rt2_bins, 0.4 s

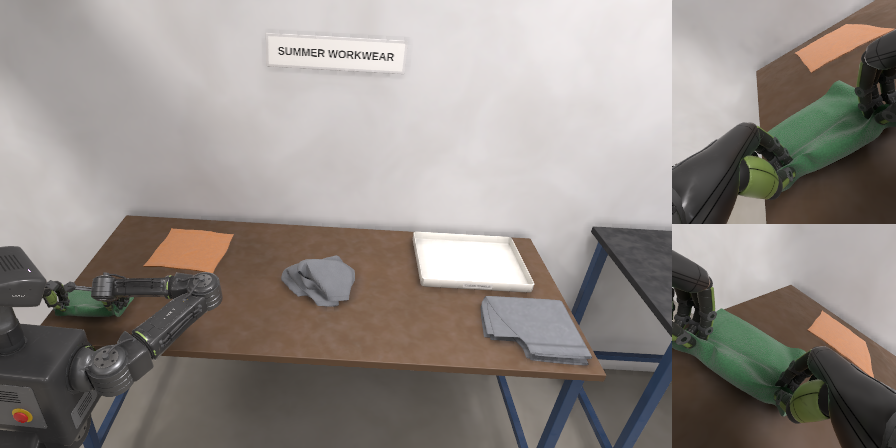R 421 -4 41, 7 18 -98, 98 18 10, 0, tips 18 46 122, 21 61 126, 4 57 124, -12 53 122, -27 55 110. L 400 148 40, 10 -16 -98, -99 -12 -8, 1, tips 19 -44 123, 21 -61 127, 3 -58 125, -13 -52 121, -27 -53 109. Base. Camera -759 -790 1154, 85 5 -52, 8 -100 5

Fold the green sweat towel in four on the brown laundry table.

0 126 128 127 128 129 128 255 128 128 128 128 128 128 128 128 128 128 128 128 128 128 128 126 128 127 128 128 128 255 128 128 128 128 128 128 128 128 128 128 128 128 128 128 128 128 128 128
